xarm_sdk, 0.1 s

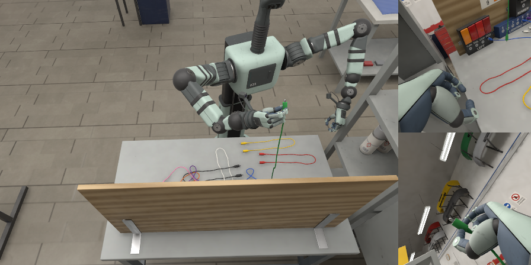R 552 -171 647, 21 87 44, 75 -43 50, 2, tips 15 29 90, 16 49 92, 5 38 53, -9 36 47. L 399 285 153, -10 -42 -90, -97 26 -2, 10, tips 14 -23 91, 14 -56 92, 5 -36 63, -8 -34 56. Base. Camera 964 -580 1247, -56 17 -81, 32 95 -3
right.set_servo_cartesian([551.8, -170.6, 646.8, 48.7, -48.5, -160.3])
right.set_gripper_position(22)
right.move_thumb(14.7, 29.0, 89.9)
right.move_index(15.6, 49.5, 91.6)
right.move_middle(5.4, 37.9, 52.9)
right.move_ring(-8.5, 36.3, 46.8)
left.set_servo_cartesian([399.5, 285.0, 152.5, -179.0, -25.5, -105.3])
left.set_gripper_position(108)
left.move_thumb(14.4, -23.2, 90.8)
left.move_index(14.3, -55.7, 91.8)
left.move_middle(5.2, -36.3, 62.6)
left.move_ring(-8.4, -33.7, 55.8)
base.move(0.0, 0.0, 0.0)

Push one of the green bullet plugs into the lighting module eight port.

right.set_servo_cartesian([553.9, -170.5, 645.9, 48.7, -48.6, -160.3])
right.set_gripper_position(0)
right.move_thumb(16.2, 38.1, 85.9)
right.move_index(16.4, 40.3, 87.2)
right.move_middle(5.5, 37.9, 53.0)
right.move_ring(-8.5, 36.4, 46.7)
left.set_servo_cartesian([400.6, 284.8, 152.0, -179.1, -25.6, -105.3])
left.set_gripper_position(110)
left.move_thumb(14.5, -22.5, 91.2)
left.move_index(14.0, -55.6, 91.6)
left.move_middle(5.2, -36.4, 62.8)
left.move_ring(-8.4, -33.8, 56.2)
base.move(0.0, 0.1, -0.2)
